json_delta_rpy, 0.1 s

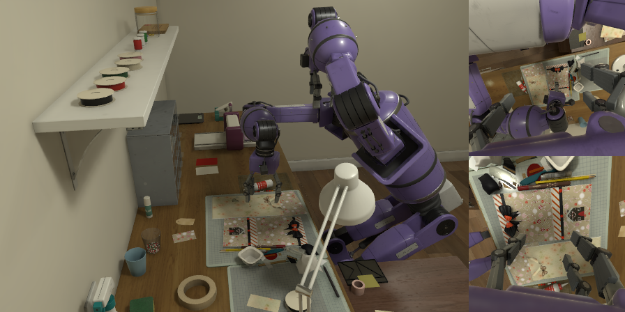R 508 120 132, 3 4 -100, 92 -39 1, 86. L 329 109 473, -2 0 -100, 0 100 0, 128. Camera 681 1264 869, -6 -89 -45, -100 8 -3

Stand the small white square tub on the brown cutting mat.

{"right": {"position": {"x": 8.2, "y": 22.7, "z": -2.2}, "rotation": {"roll": 0.0, "pitch": 0.1, "yaw": -3.4}}}
